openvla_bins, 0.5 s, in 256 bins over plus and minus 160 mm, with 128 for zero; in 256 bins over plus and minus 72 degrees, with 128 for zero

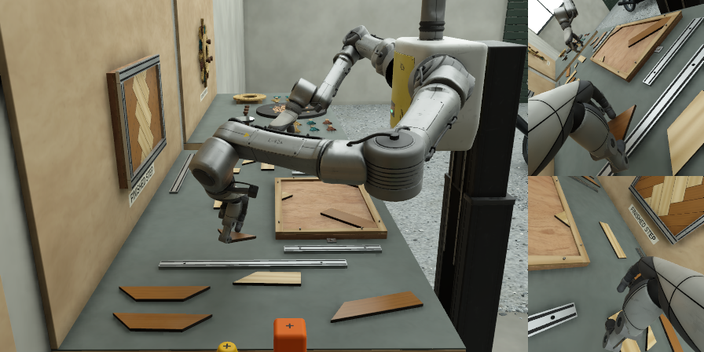R 62 -87 1800, -3 93 37, -79 21 -58, 33, tips 14 16 124, 16 85 126, 7 47 80, -11 44 71. L -70 137 1147, -8 94 34, -29 31 -91, 26, tips 15 -21 122, 17 -77 124, 7 -48 68, -11 -46 61. Base. Camera 579, -2 -95 -32

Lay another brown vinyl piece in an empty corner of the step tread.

129 127 127 128 128 128 82 128 128 128 128 128 128 128 128 128 128 128 128 129 128 127 128 128 128 27 128 129 128 128 128 128 128 128 128 128 127 127 142 118 128
